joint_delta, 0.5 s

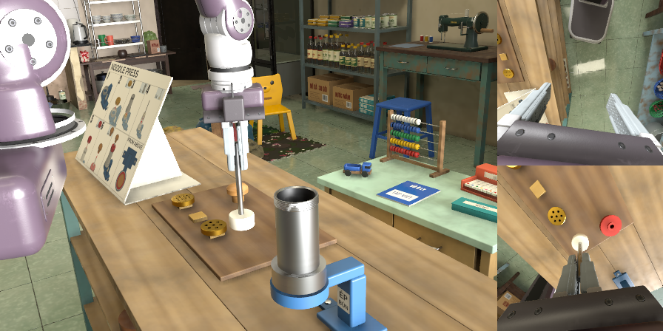R joints 58 18 31 109 1 21 131, 235 -463 1015, 0 0 -100, -17 -99 0, 9. L joints -38 22 -11 114 0 55 38, 349 -39 1193, 0 0 -100, 0 100 0, 94. Torso joints 826. Base. Camera -552 -321 1287, 92 -19 -33, -22 -97 -6

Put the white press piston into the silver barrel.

R631366447578493614168491 L500500500500500499500500 B500500500
